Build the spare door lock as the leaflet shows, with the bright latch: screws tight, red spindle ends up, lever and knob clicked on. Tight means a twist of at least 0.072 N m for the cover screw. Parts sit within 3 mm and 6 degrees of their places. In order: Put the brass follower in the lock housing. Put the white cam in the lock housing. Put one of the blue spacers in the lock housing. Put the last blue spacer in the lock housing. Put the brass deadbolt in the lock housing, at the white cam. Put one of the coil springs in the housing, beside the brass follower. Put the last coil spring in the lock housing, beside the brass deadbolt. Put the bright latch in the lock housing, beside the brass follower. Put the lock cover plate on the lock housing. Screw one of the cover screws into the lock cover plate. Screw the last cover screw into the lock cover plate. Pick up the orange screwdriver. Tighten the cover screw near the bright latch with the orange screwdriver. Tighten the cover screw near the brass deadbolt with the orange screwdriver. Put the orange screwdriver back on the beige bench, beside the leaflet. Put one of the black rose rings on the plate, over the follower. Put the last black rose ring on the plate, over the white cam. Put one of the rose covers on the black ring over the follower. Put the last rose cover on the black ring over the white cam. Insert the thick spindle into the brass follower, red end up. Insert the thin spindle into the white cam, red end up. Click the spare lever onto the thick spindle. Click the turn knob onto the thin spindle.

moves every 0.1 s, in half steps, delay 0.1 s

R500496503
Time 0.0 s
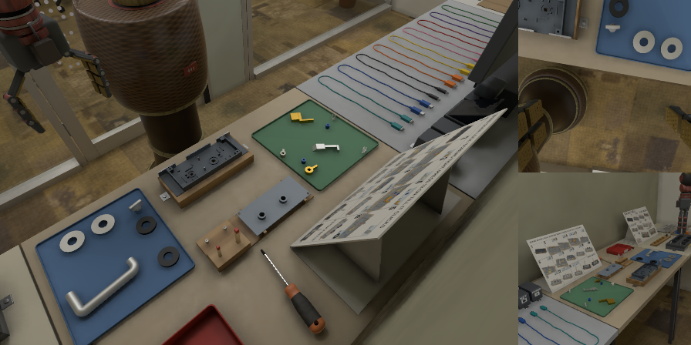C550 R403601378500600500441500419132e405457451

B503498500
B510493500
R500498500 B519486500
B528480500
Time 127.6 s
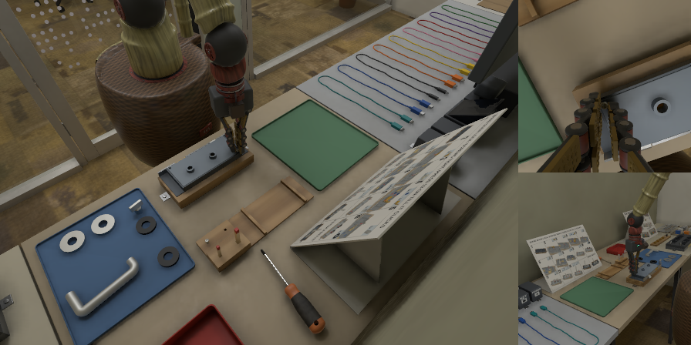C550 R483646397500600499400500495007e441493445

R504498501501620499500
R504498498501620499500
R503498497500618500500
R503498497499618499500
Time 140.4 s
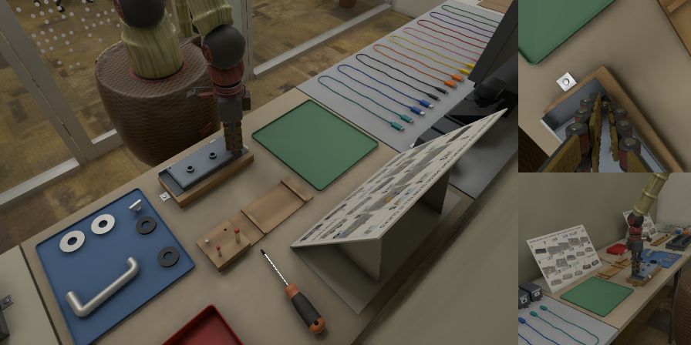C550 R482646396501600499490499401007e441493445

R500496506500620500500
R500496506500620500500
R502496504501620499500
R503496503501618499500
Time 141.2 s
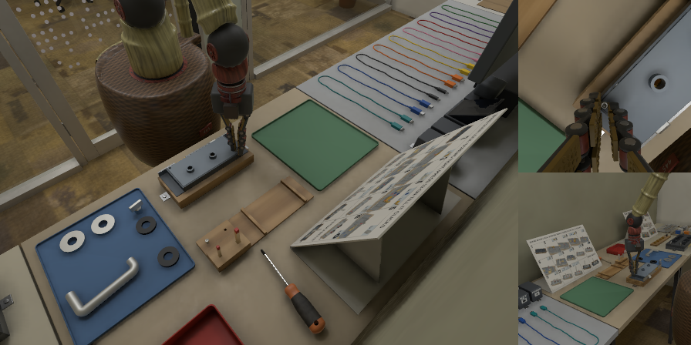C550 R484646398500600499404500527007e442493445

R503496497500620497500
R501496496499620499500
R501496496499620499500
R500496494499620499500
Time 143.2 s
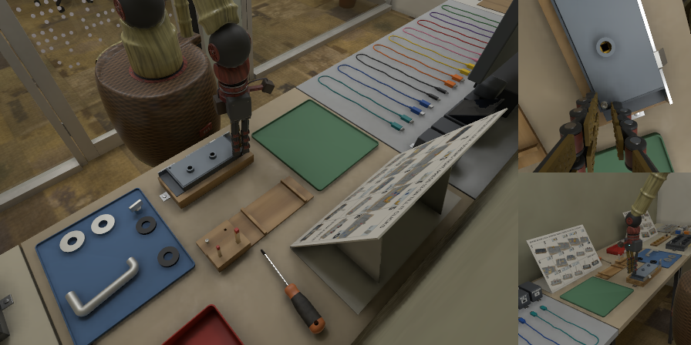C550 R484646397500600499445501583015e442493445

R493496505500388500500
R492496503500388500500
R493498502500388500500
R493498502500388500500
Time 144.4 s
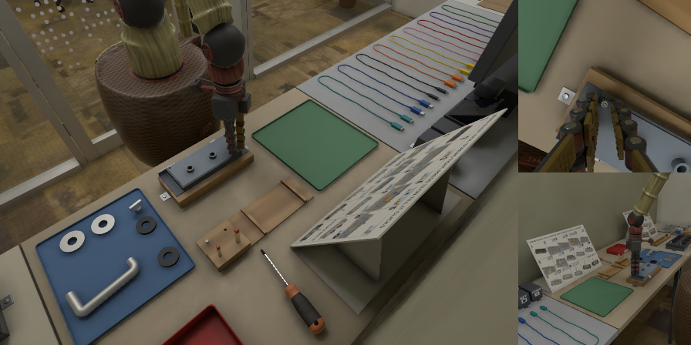C550 R481646396500600500502500400015e441493445

R500498494500388500500
R501498496500388500500
R501498496499396499485
R500500497499434499500
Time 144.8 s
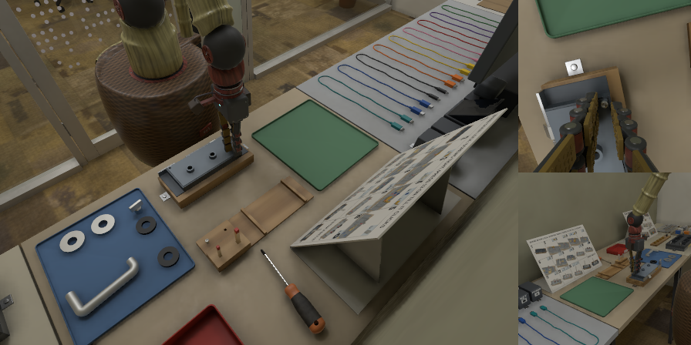C550 R482646395500600500566499425015e441493444

R499498501500474500500
R499498501
hold
hold
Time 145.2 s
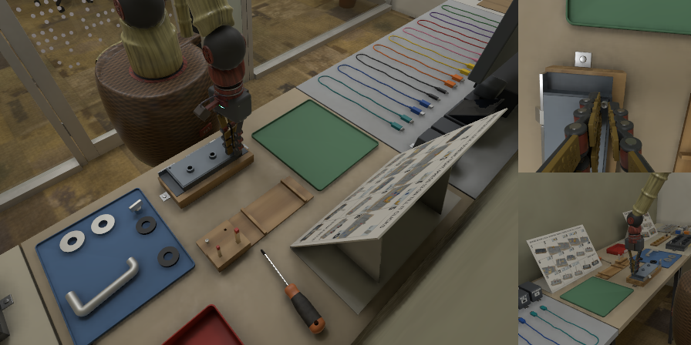C550 R482646395500600500575500433008e442494444

hold
hold
hold
hold
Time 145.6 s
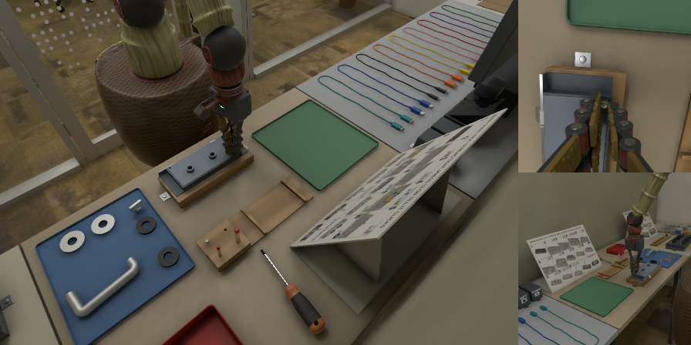C550 R482646395500600500574499433007e442494444

R497498503500546500500
R496498504500592500500
R495498506500610500500
R496498507500612500500
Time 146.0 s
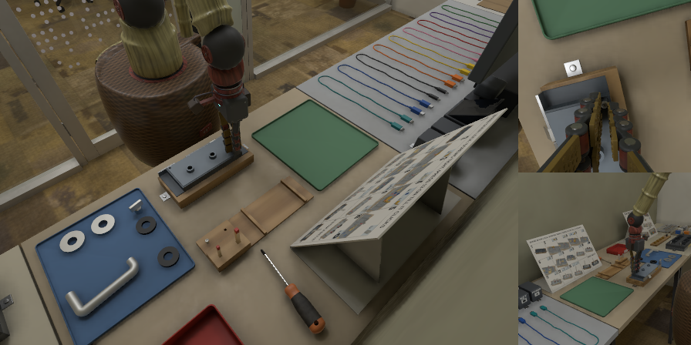C550 R482646396501600499531499405007e441493444

R497498506500612500500
R499498507500612500500
R500498506501612499500
R500498506501612499500
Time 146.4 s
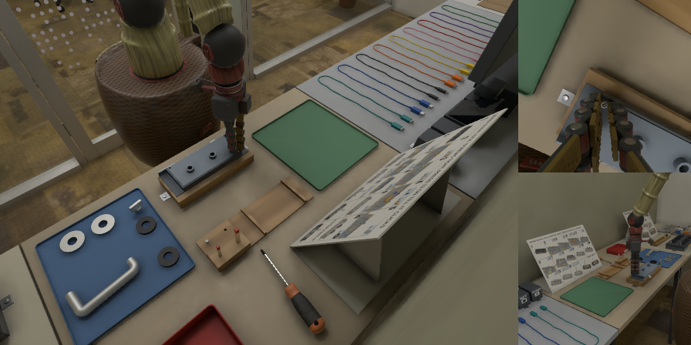C550 R482646397500600499451499413007e441493445

R502498504501612499500
R503498503500614500500
R503498503500614500500
R504498501501612499500
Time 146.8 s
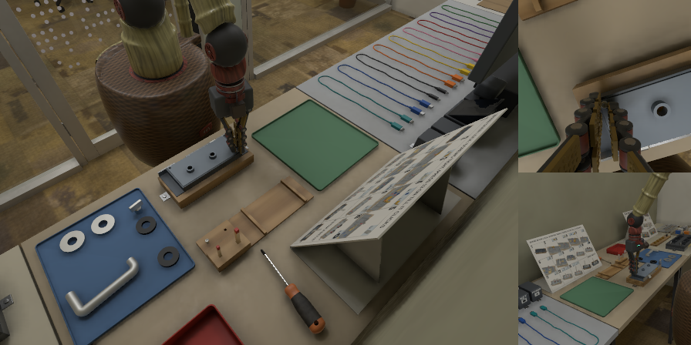C550 R483646398500600499403500477007e442493445

R503498500500612497500
R504498498499612499500
R503498497500612500500
R503498497500612500500
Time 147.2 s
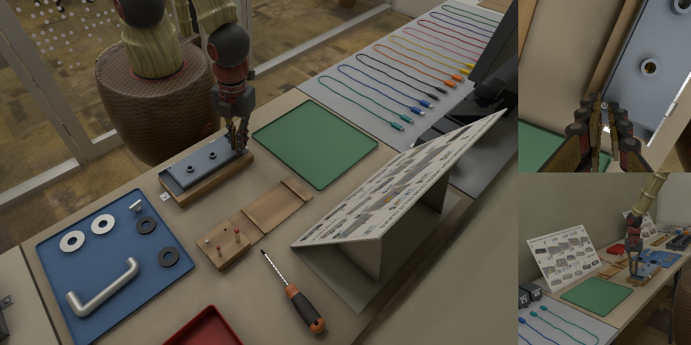C550 R484646397500600500417500555008e443494445

R501498496499614499500
R501496496499614499500
R501496496499614499500
R500496494499612499500
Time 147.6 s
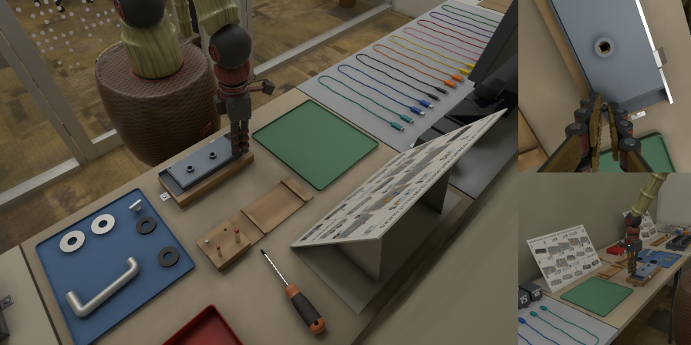C550 R485646396500600500485500599007e443494444

R497496494499612499500
R497496494500606500500
R497496497500568500500
hold
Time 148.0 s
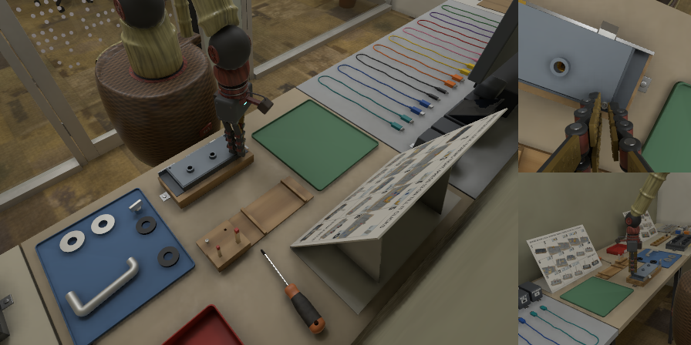C550 R484646395500600500551500586007e443494444

R497496500499504499500
hold
R497496500500500500510
R499496499500500500508
hold
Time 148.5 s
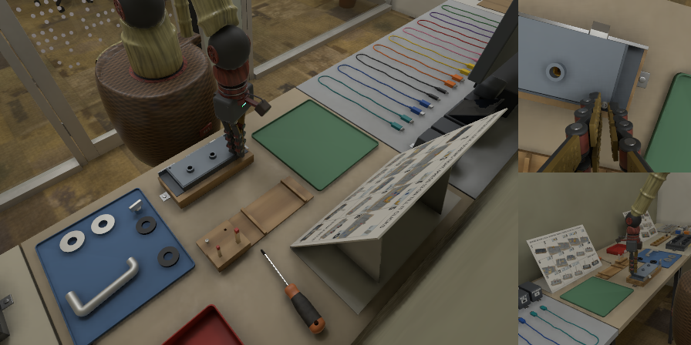C550 R484646395500600499553500585007e443494444

hold
hold
hold
hold
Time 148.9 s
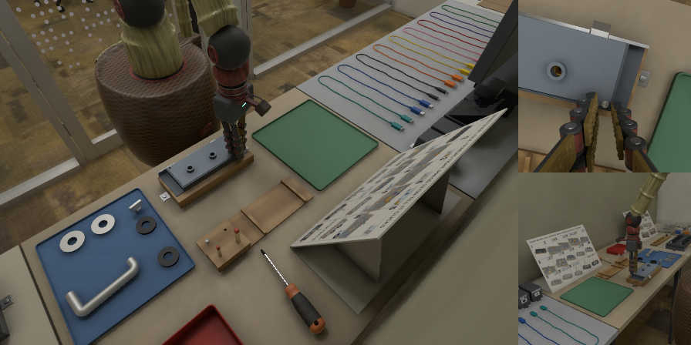C550 R484646395501600499553500585015e443494444

hold
R497470503
R497444497500494500505
R493446480500472500500
R487470461500446500500
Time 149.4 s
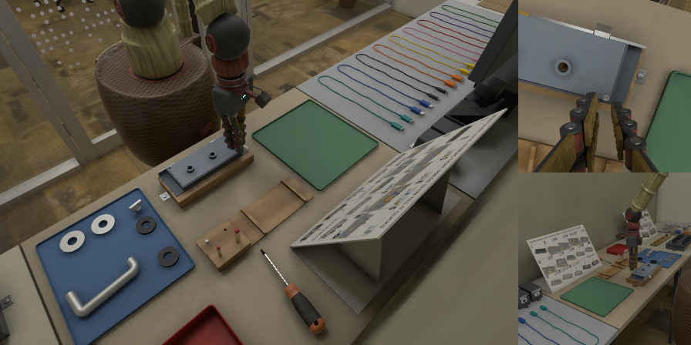C550 R484638394501600499546501589015e439491447

R485490448501434501500
R485498448501432501500
R484502450500430500500
R482502451499430499500
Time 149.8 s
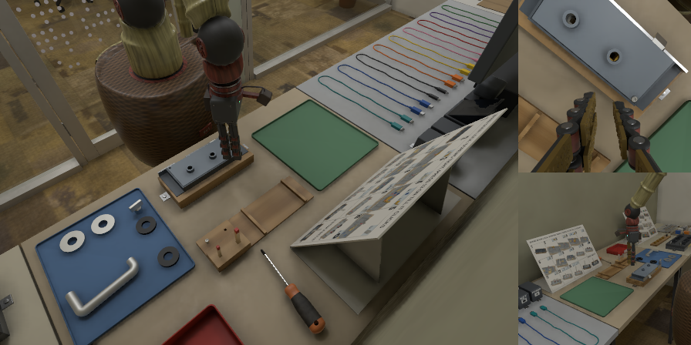C550 R481638381501600500491500600020e439492441

R484502453500430500500
R485502451500430500500
R484504450497432500500
R485504451497432500500
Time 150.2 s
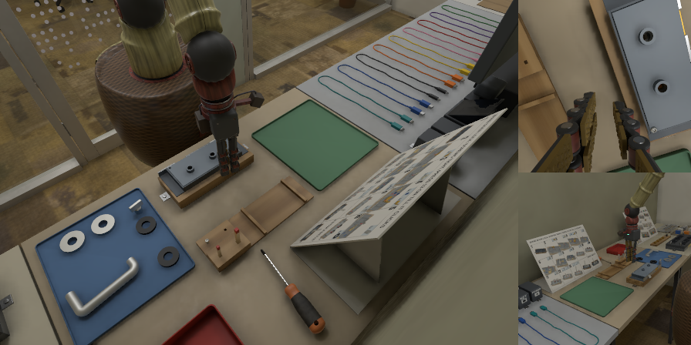C550 R478639372501600501449500586020e440495434

R485502451499430501500
R485502451500430500500
R484504453500432500500
R485502451499432499500
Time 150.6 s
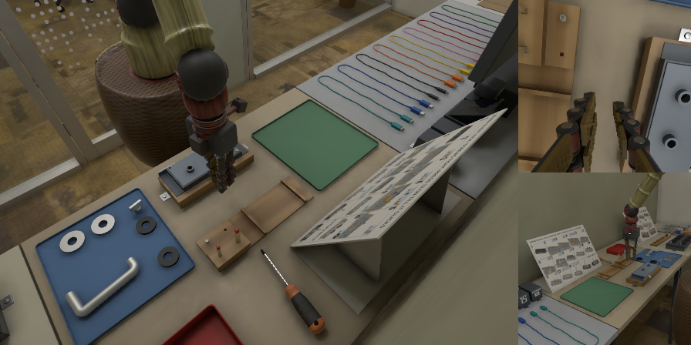C550 R475640361500600501414500550020e440498427

R485502451497430500500
R485502451497430500500
R484504453497432500500
R487502452499432499500
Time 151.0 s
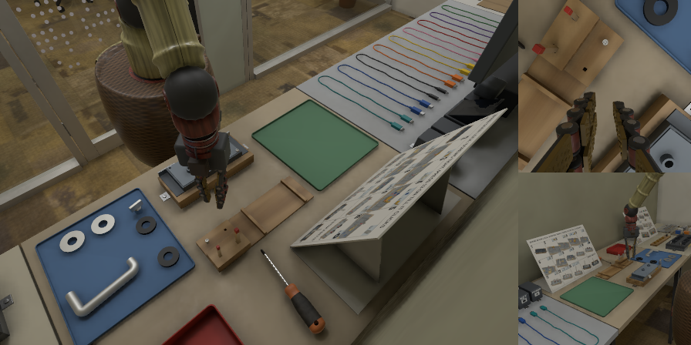C550 R472642350500600500400500502020e440501421

R485502454500430500500
R487502452499430501500
R485506454497434500500
R487512458499440499500
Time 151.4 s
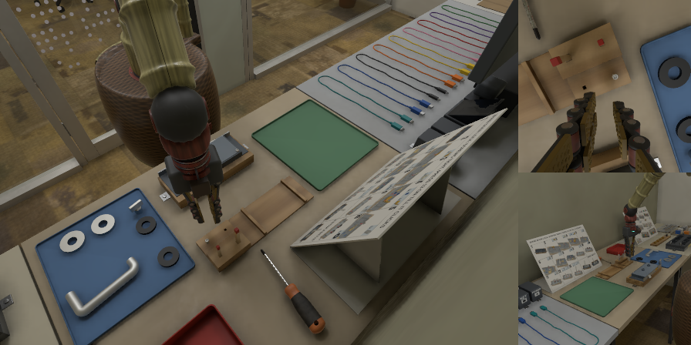C550 R469643339500600500412500453020e440505414

R489522471499456499500
R495526482497472500500
R497520494
R500508500499496501500
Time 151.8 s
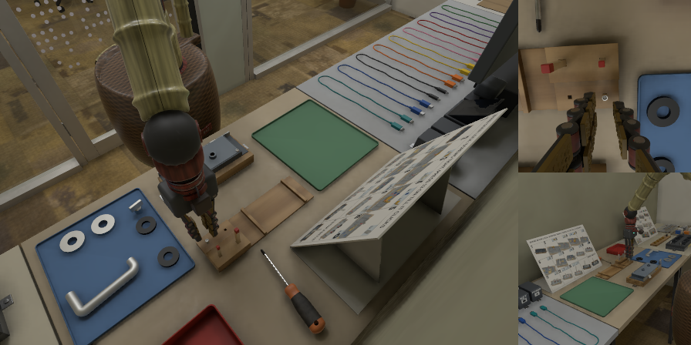C550 R468648334500600500425500434020e440510409

hold
hold
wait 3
R500496506
hold
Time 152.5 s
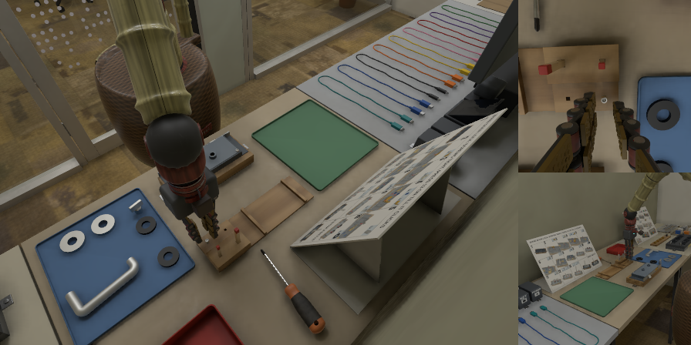C550 R468649334500600500425500434020e440510408

hold
hold
R499508501
R497518503
R497522503
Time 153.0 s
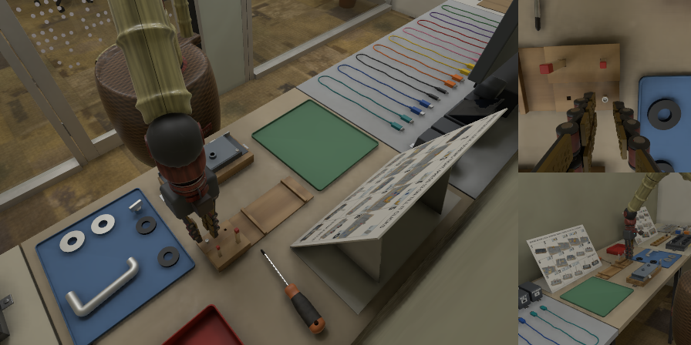C550 R468650335500600500425500434020e441511408

R500516503499500499500
R500506503
hold
hold
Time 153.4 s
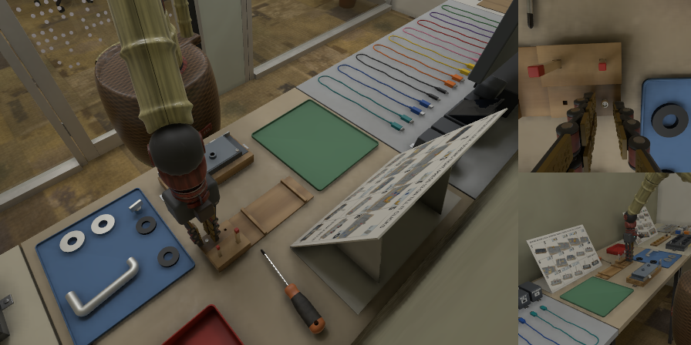C550 R467654334500600499425500434020e441512407

R500498503500500500480
R500498503
hold
hold
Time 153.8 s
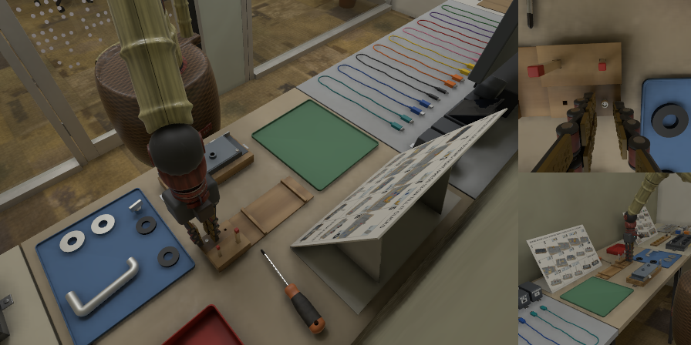C550 R468654334500600499425500434020e441512407

hold
hold
hold
hold
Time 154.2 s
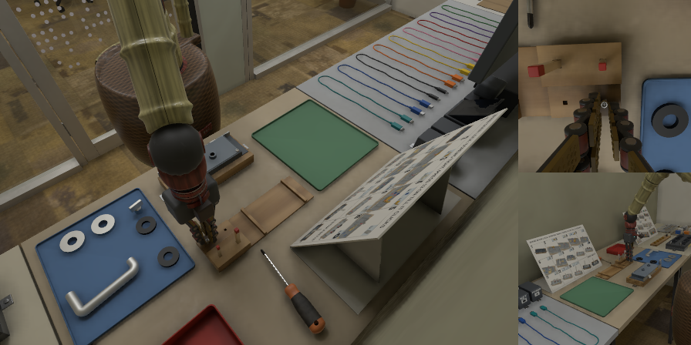C550 R468654335500600499425500434008e441512407

hold
hold
hold
hold
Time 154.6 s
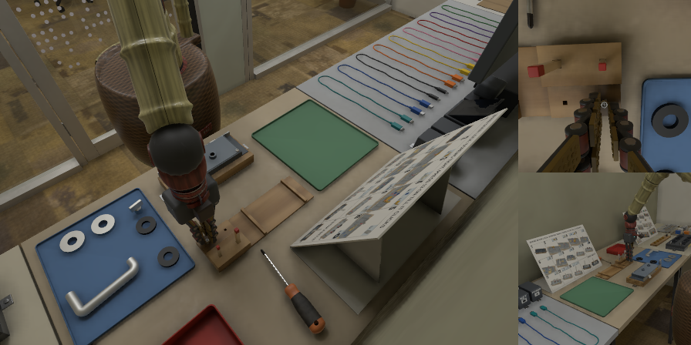C550 R468654335500600499425500434007e441512407

R499466501
R497440506500494500500
R488438522500470500500
R476460541500444500500
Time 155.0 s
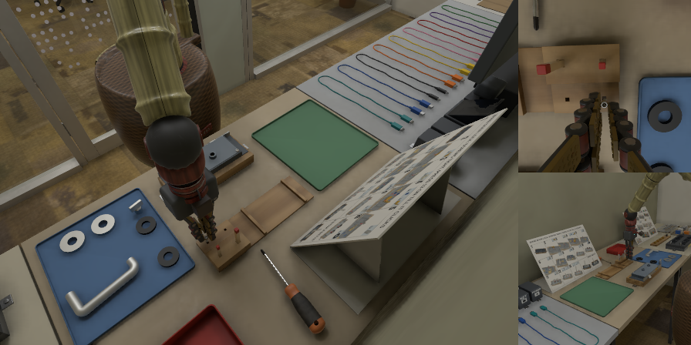C550 R467646335500600499428500431007e439507411

R472476548500432500500
R472484548501430501500
R472488548501428501500
R474490546501428501500
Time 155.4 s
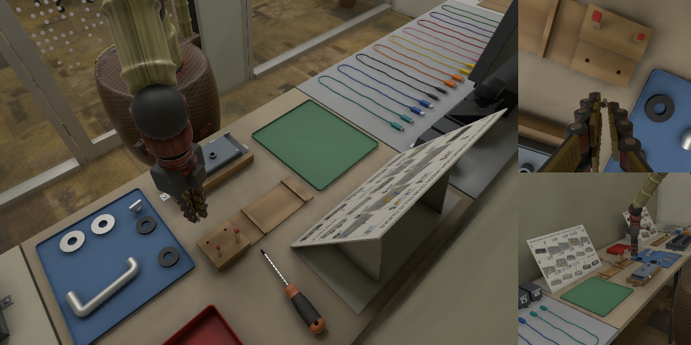C550 R461642345500600499470499405007e435501419

R472490548500430500500
R472490548500430500500
R472488548500430500500
R472488548501428501500
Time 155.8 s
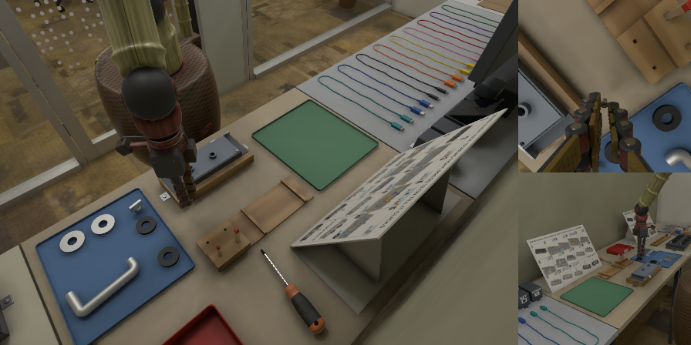C550 R455641354501600499521499402007e431497427

R472490548501428501500
R472490548500430500500
R472490548500430500500
R472488548500430500500
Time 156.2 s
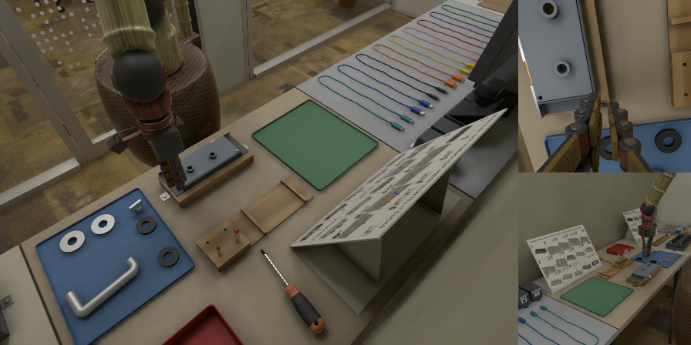C550 R449639365501600499572499431007e428493434

R472490548500430500500
R472492548500430500500
R474496546500432503500
R475500542500436503500
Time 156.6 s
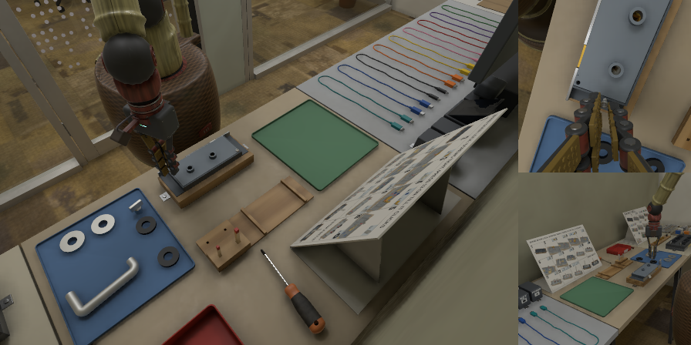C550 R444638374501600499595499469007e425490442

R482512532500452500500
R490520520500470500500
R495518512500486500500
R499508504
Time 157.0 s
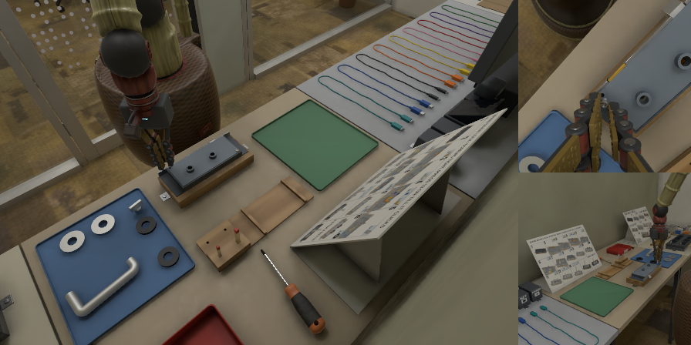C550 R440641379500600499600500500007e424491443

hold
R499498501
hold
R500498503
hold
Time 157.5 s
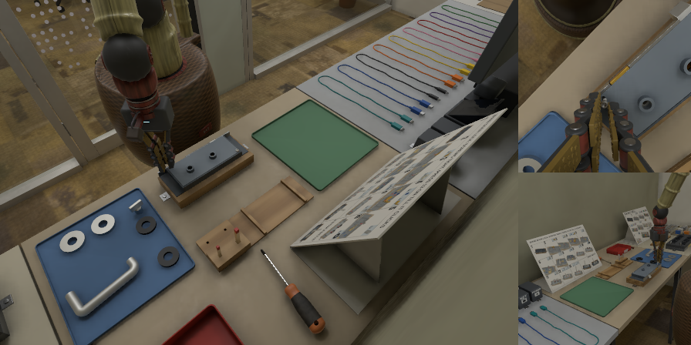C550 R440642379500600499600500500007e424491443

hold
R497504503
R496510504
R499512504
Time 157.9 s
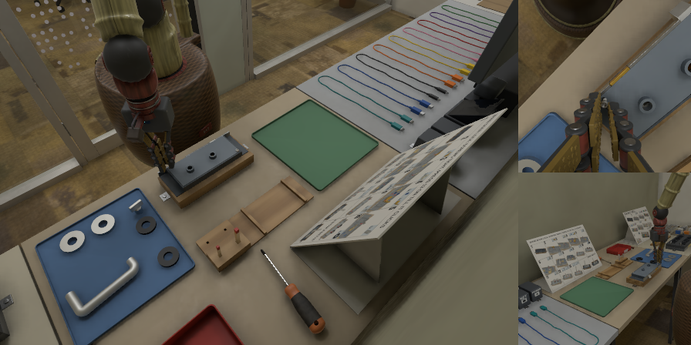C550 R440643380500600499600500500007e424491442

R500510503
hold
hold
R500506503
R500500503
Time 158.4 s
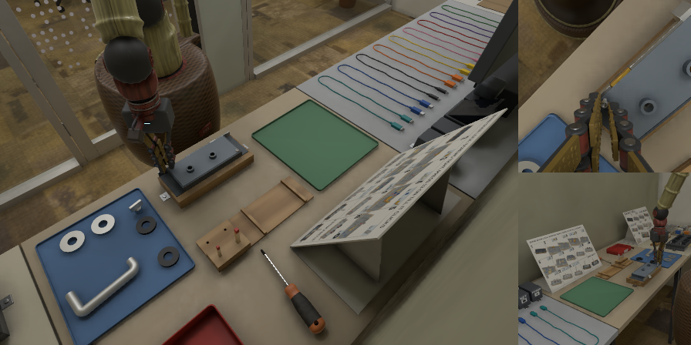C550 R440643380500600499600500500007e425491441

R499500501
hold
hold
R500500500
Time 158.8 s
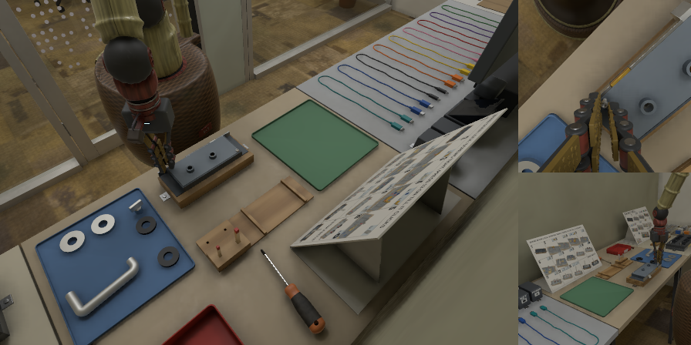C550 R440643379500600499600500500007e424491442

hold
R501500501
hold
R502500504
hold
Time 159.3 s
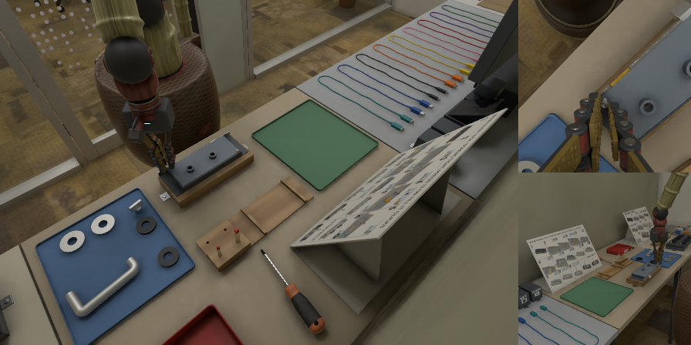C550 R440643379500600499600500500007e425491442

R499500504
R497500506
R496500504
hold
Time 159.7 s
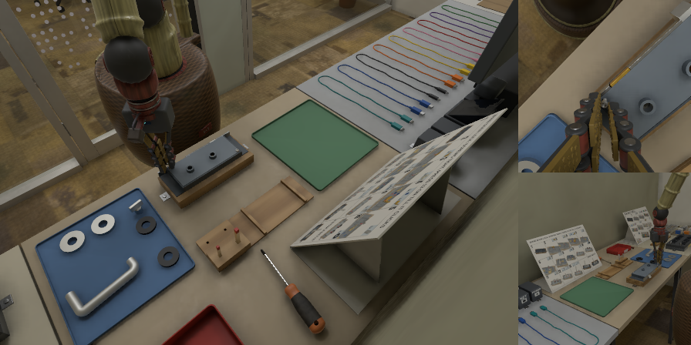C550 R440643380500600499600500500007e424491442

R496500502
R497500500
R499500499
R500502500
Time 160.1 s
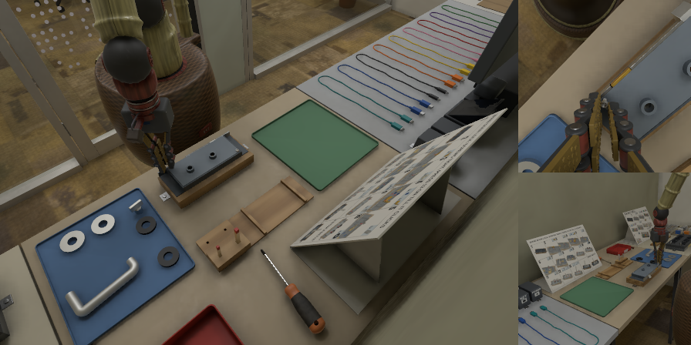C550 R440643380501600499600499500007e424491442

R501504501
R501508501
R500510503
hold
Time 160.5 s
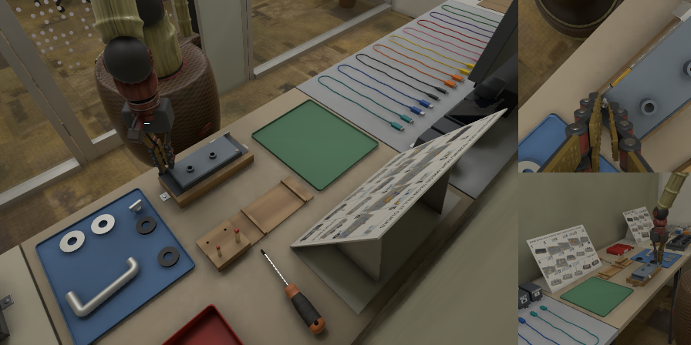C550 R440643380500600499600500500007e425491441

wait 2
R500506503
R500500503
R501500501
R504500501
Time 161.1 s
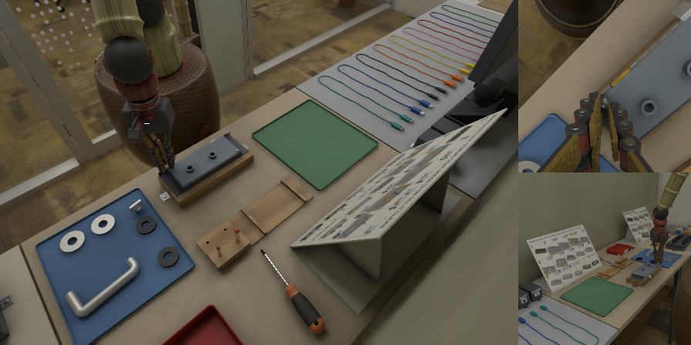C550 R440643380500600499600500500007e424491442

R503500503
hold
R497500506
hold
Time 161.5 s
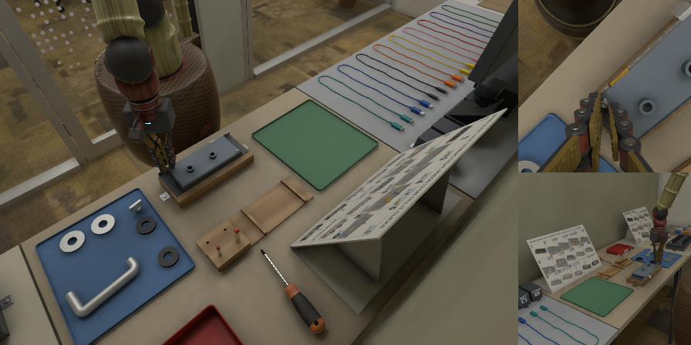C550 R440643380500600499600500500007e425491442

R495500506
hold
R496500502
R497500500
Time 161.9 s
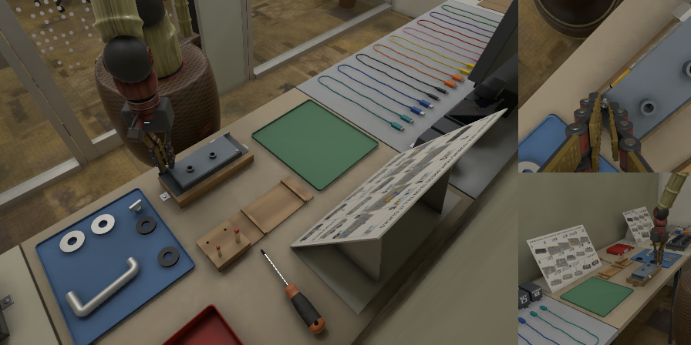C550 R440643380501600499600499500007e424491442

R499500499
R500500497
R501500499
R503500500
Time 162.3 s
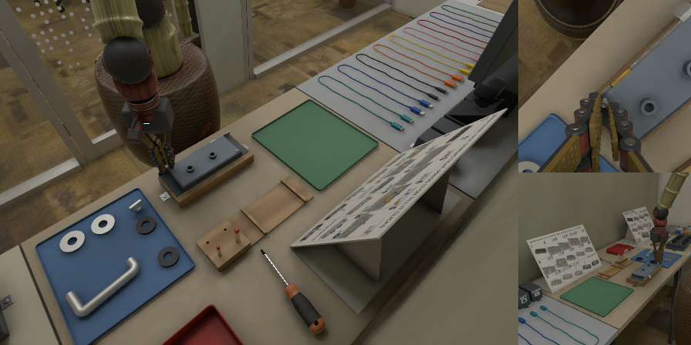C550 R440643379500600499600500500007e424491441

R503498503
R503496506
R502496507
R500496508
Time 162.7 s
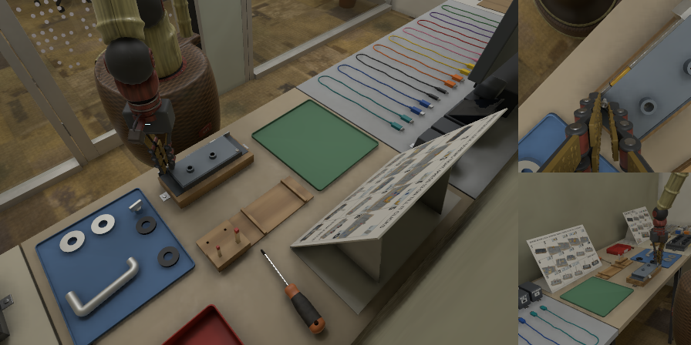C550 R440644379500600499600500500007e425491442

hold
R496496507
hold
R496496504
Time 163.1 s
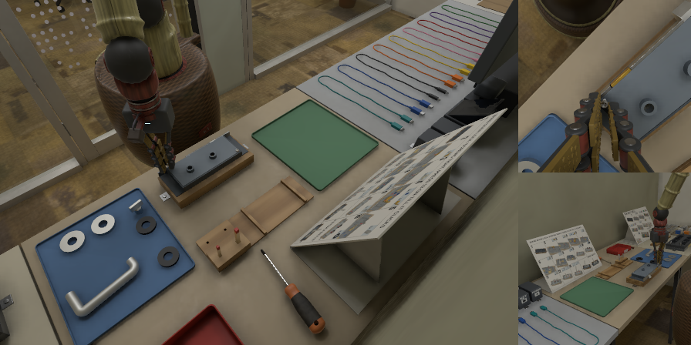C550 R440644380500600499600500500007e424491442

R497498500
R499498499
R500496497
R501496499
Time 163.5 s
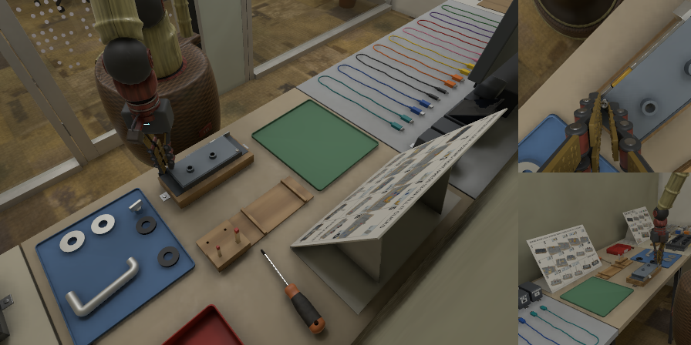C550 R440644379500600499600500500007e424492441

R503500503
R500502506
R500502506
R499504504
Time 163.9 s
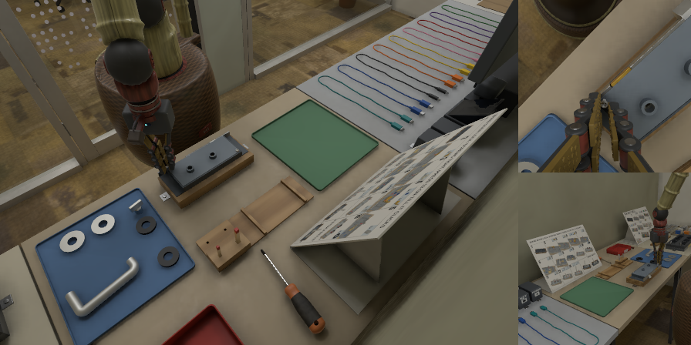C550 R440644379500600499600500500007e425492441

hold
hold
hold
R500504503
R500508503500508500500
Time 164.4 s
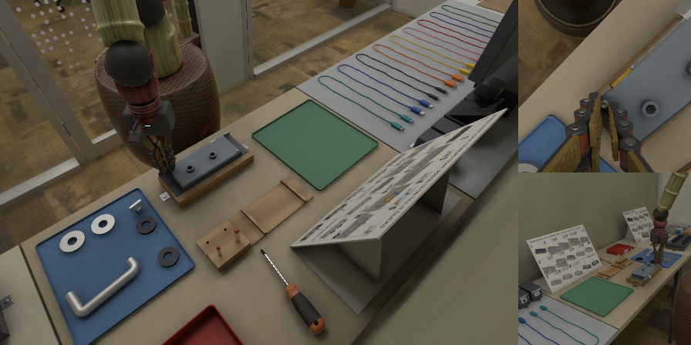C550 R440645379500600499600500500007e425492440

R497506503501548499500
R496502504501592499500
R495502506500616500500
R496502507500620500500
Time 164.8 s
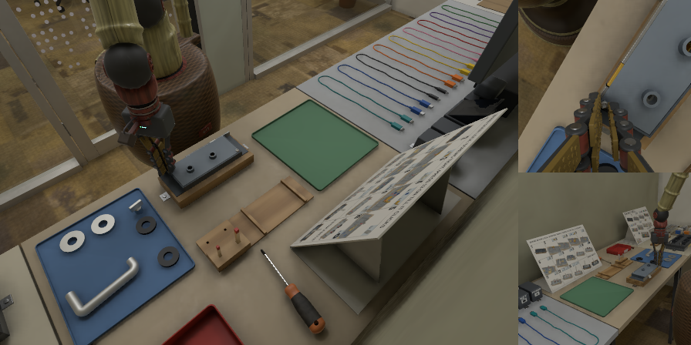C550 R439646379501600499590499457007e425492440

R495502509500620500500
R498502509501620499500
R499502510501620499500
R499502510501622499500
